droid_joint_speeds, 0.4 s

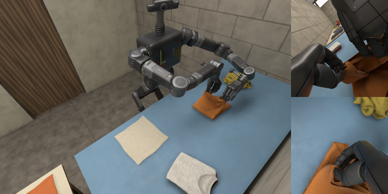R joints 76 -8 -87 81 74 -82 1, 338 158 909, -2 -44 -90, 3 90 -44, 0, tips 16 42 122, 21 56 124, 4 57 124, -13 53 121, -28 55 109. L joints 53 49 -60 78 133 -68 -86, 463 169 915, -2 -50 -87, 3 87 -50, 0, tips 16 -43 122, 21 -57 125, 4 -56 124, -12 -52 121, -28 -54 109. Torso joints 323. Base. Camera 790 -679 1712, -61 39 -69, 61 79 -9

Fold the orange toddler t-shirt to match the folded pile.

[-0.09, -0.18, -0.09, -0.29, -0.06, 0.07, -0.09, 1.00, 0.000, 0.000, 0.000, 0.000, 0.000, 0.000, 0.000, 0.000, 0.000, 0.000, 0.000, 0.000, 0.000, 0.000, 0.000, -0.10, -0.04, -0.01, -0.26, 0.11, -0.10, -0.30, 0.99, 0.000, 0.000, 0.000, 0.000, 0.000, 0.000, 0.000, 0.000, 0.000, 0.000, 0.000, 0.000, 0.000, 0.000, 0.000, 0.002, 0.000, 0.000, 0.000]
